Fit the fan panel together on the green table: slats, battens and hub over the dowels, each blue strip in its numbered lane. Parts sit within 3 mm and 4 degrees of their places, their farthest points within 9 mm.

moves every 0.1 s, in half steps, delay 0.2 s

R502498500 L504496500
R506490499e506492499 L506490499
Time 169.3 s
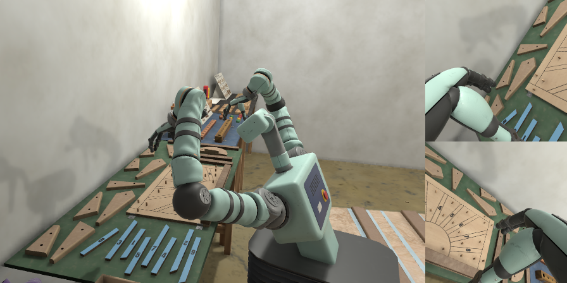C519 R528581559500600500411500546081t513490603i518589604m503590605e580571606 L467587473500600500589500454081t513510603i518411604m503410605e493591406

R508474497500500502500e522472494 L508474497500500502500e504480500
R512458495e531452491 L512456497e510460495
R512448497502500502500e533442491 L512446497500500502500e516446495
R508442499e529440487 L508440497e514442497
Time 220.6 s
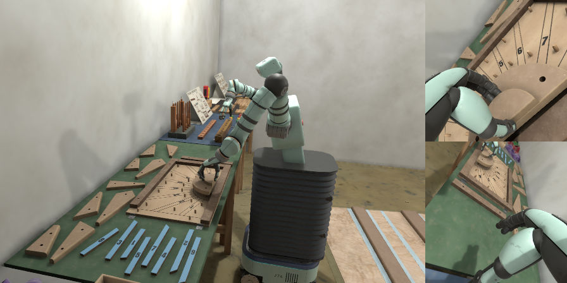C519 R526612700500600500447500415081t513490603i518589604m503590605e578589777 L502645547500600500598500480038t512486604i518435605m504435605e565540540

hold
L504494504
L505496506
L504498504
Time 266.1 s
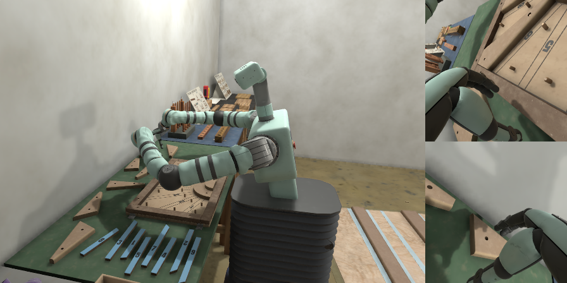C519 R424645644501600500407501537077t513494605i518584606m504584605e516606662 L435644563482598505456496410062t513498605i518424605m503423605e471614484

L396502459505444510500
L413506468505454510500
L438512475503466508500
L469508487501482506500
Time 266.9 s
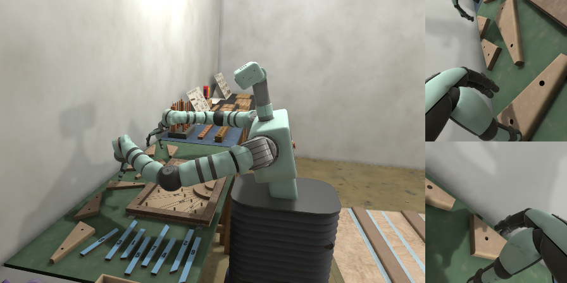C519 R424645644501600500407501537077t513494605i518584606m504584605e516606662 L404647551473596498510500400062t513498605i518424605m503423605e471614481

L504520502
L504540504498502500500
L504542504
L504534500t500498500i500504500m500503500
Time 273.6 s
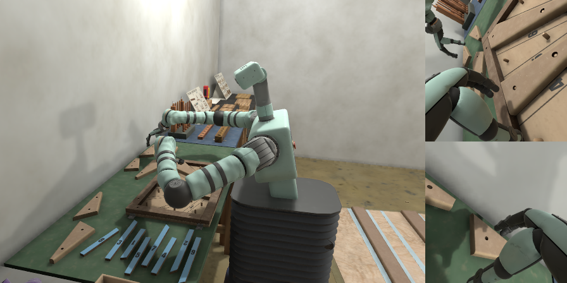C519 R424645644501600500407501537077t513494605i518584606m504584605e516606662 L447645547479598497514500401064t513499605i518423605m503422606e480615456

L416498441503438494500
L416498439503440494500
L416498439506440495500
L416498441506438495500
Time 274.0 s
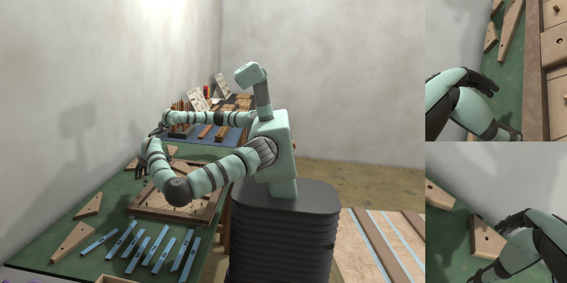C519 R424645644501600500407501537077t513494605i518584606m504584605e516606662 L428644534489599492558500418064t513499605i518423605m503422606e480612454

L418498441506438497500
L418498439506438497500
L418500439508438499500
L421504443508440499500
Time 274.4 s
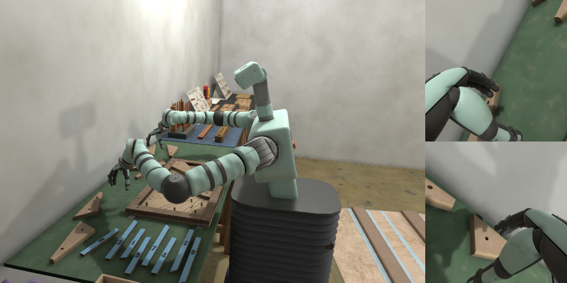C519 R424645644501600500407501537077t513494605i518584606m504584605e516606662 L409644520497600493588499453064t513499605i518423605m503422606e479610456

L433508452506450501500
L451510464504462502500
L474506480500478502500
hold
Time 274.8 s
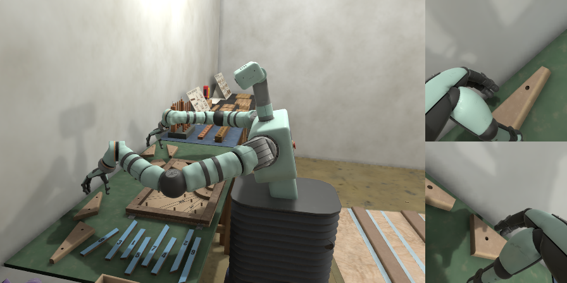C519 R424645644501600500407501537077t513494605i518584606m504584605e516606662 L392645508501600499600499495064t513499605i518423605m503422606e475609462

hold
L504498500
hold
hold
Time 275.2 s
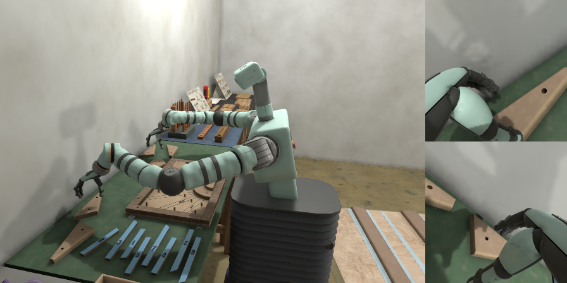C519 R424645644501600500407501537077t513494605i518584606m504584605e516606662 L388646506500600500600500505064t513499605i518423605m503422606e474609465

L502498502
hold
hold
hold
L504518498502500500500
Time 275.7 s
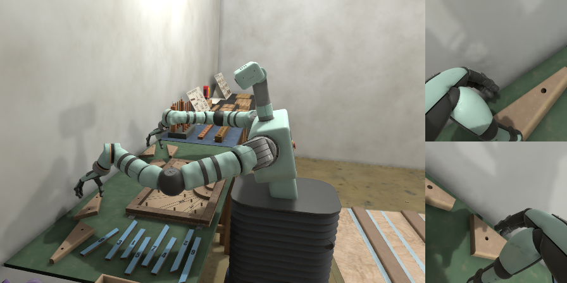C519 R424645644501600500407501537077t513494605i518584606m504584605e516606662 L388647506500600499600500505064t513499605i518423605m503422606e474609465

L504540498
L504542498
L504534498500500502500t500497500i500503500m500502500
L504524500t500492500i500506500m500508500
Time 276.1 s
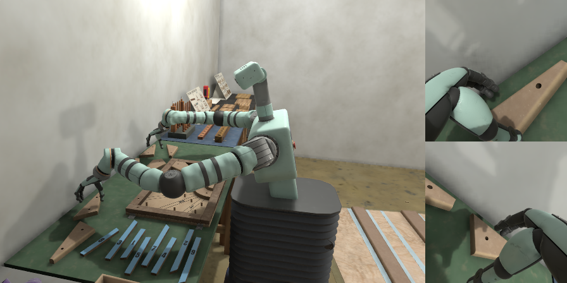C519 R424645644501600500407501537077t513494605i518584606m504584605e516606662 L388653505501600500600499505064t513499605i518423605m503422606e474611465

L504516502t500495500m500510500
L504506502t500495500i500506500m500505500
L502500500t500496500i500505500
Lt500493500m500502499
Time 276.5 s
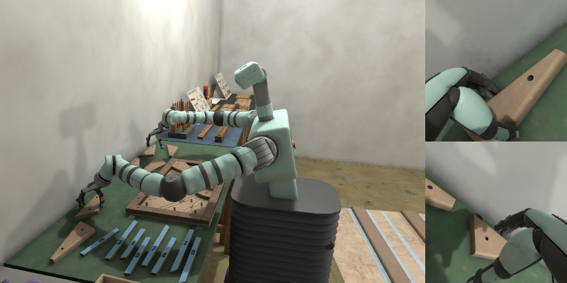C519 R424645644501600500407501537077t513494605i518584606m504584605e516606662 L389658506500600501600500505053t513494605i518428605m503429606e475614465

Lt500486499i500507500m500505499
Lt501480497i500512499m500508498
L504494498
L504482498t501479497i499514498m500511498
L504466500
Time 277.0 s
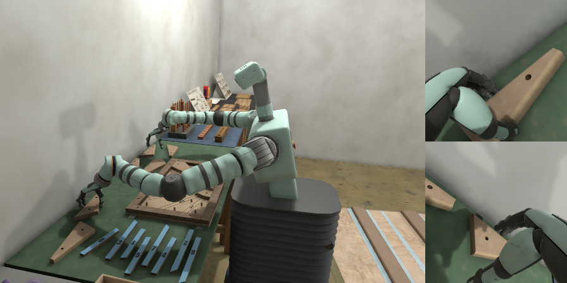C519 R424645644501600500407501537077t513494605i518584606m504584605e516606662 L389659506500600500600500505048t513491604i518432605m503429605e475615466

L513446507500502500500t501480497i499513498
L527434514500506500500t501482498i500511499m501509499
L559444529500516500500t500483498i500509499m501508499
L588462546500524500500t500485498
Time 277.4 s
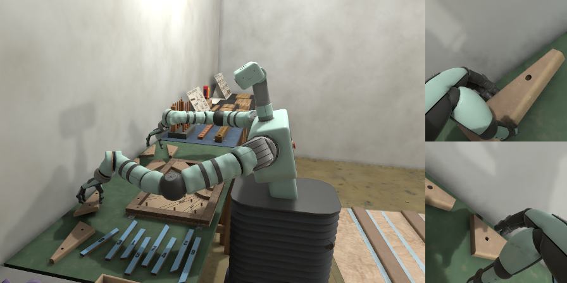C519 R424645644501600500407501537077t513494605i518584606m504584605e516606662 L389652506500600500600500504047t513491605i517433605m503430605e475612464

L605480555500528498500t500486498i500508499m500507499
L610492558500530498500
L610498558500530498500t500486499i500507499
L612498558502530498500
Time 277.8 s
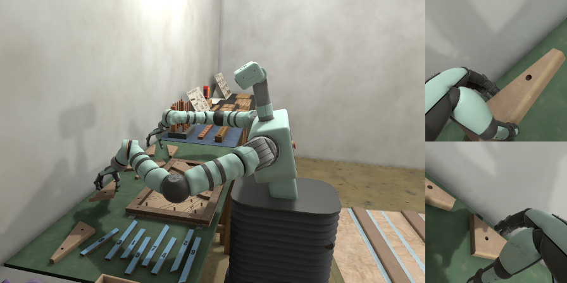C519 R424645644501600500407501537077t513494605i518584606m504584605e516606662 L406644515499600500599501488048t513492604i518433605m504430605e479611456

L612498558502532498500
L612498558500532498500t500484498
L612498558500530498500t500483498i499508499
L610498558500530498500
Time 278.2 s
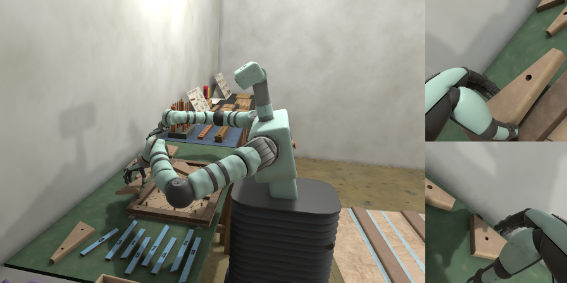C519 R424645644501600500407501537077t513494605i518584606m504584605e516606662 L433644529499600500593501463048t513492605i518433605m503431605e482612451

L612498558500532498500
L609498557502530498500
L593496550502526498500
L572496540500520498500
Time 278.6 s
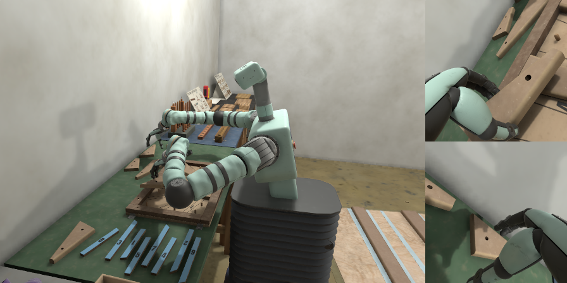C519 R424645644501600500407501537077t513494605i518584606m504584605e516606662 L454644540499600500584501445048t513492604i517433605m503430606e481613454

L542496520500512498500
hold
hold
L502498500
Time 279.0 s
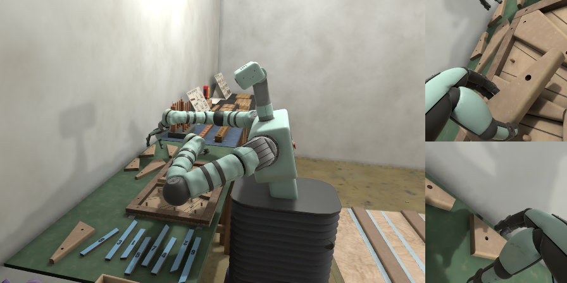C519 R424645644501600500407501537077t513494605i518584606m504584605e516606662 L470644548499600500575501434048t513492604i517433605m503430606e478615460

Lt501485498i500508499 B500501500
B497508500
B492521500
B488534499
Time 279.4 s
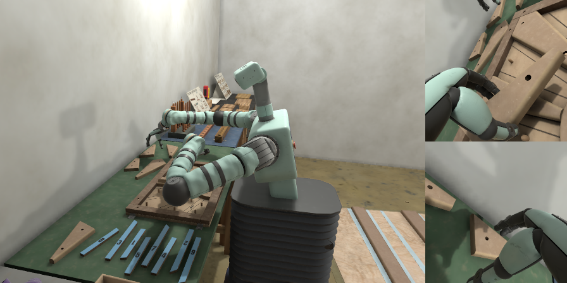C519 R424645644501600500407501537077t513494605i518584606m504584605e516606662 L470644548500600500575500433048t513492604i517433605m503430606e478615459

B484544499
B481551499
B481551499
B483547499
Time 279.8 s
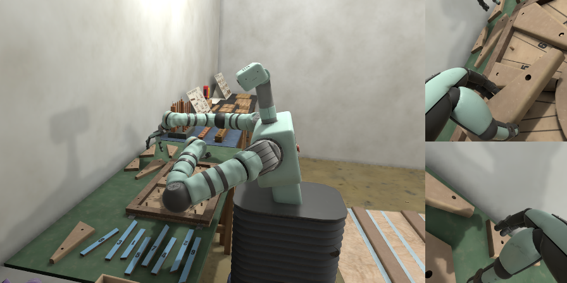C519 R427645626500600500407501537077t513494605i518584606m504584605e519606642 L472644531500600500574500433048t513492604i518433605m503430606e481615439

B486539500
B491527500
B496512500
hold
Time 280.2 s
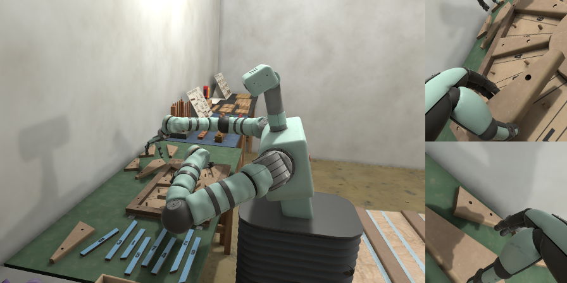C519 R430644607501600500407500537077t513494605i518584606m504584605e522606626 L475644511500600501574501433048t513492604i518433605m503430606e483615424

hold
Lt500486499i500507499
hold
hold
